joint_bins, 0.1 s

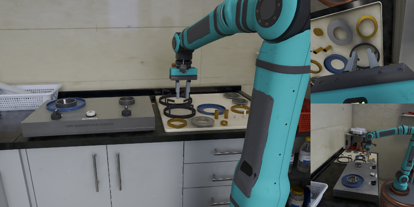R joints -10 -10 115 1 75 10, 536 87 115, 0 1 -100, 0 100 1, 30. Camera -461 302 402, 95 -9 -30, -10 -99 -2

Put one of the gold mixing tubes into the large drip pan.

140 127 131 128 126 116 70
